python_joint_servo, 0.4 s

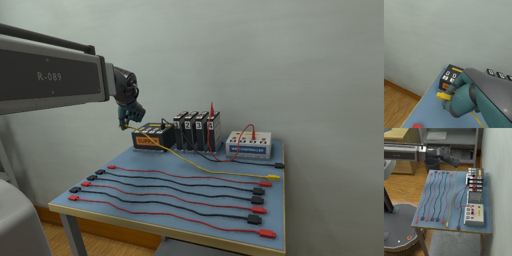R joints -10 82 31 23 -42 7, 658 192 156, 0 45 -89, 100 1 0, 0, tips 12 39 122, 16 62 122, 7 33 70, -8 29 64, -17 31 57. Torso joints 700. Base. Camera 1 -329 386, 88 35 -31, 34 -94 -9
arm.servo_j([-0.172, 1.429, 0.031, 0.398, -0.728, 0.120])
arm.gripper.move(0.000)
arm.move_thumb(0.012, 0.039, 0.122)
arm.move_index(0.016, 0.062, 0.122)
arm.move_middle(0.007, 0.033, 0.070)
arm.move_ring(-0.008, 0.029, 0.064)
arm.move_little(-0.017, 0.031, 0.057)
torso.move(0.700)
base.move(0.000, 0.000, 0.000)

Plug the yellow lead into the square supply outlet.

arm.servo_j([-0.234, 1.614, 0.060, -0.018, -0.950, 0.315])
arm.move_thumb(0.014, 0.051, 0.117)
arm.move_index(0.018, 0.049, 0.119)
arm.move_ring(-0.009, 0.029, 0.062)
